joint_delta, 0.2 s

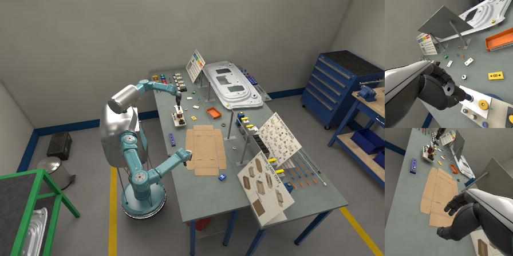R joints 75 84 -68 114 105 -60 -25, 413 -335 247, 0 0 -100, 62 78 0, 40, tips 15 19 124, 24 74 125, 7 74 125. L joints 79 61 -71 106 48 -103 94, 500 402 238, -1 0 -100, -54 -84 1, 24, tips 15 -27 124, 24 -67 125, 6 -65 125. Torso joints 384. Base. Camera 213 -1251 1466, 18 70 -69, 97 -25 0

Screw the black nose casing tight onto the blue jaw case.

R500501500500501501499501t500501500i500500500m500500500 L489491495486484500524485t501482495i498510497m499508497 B500500500
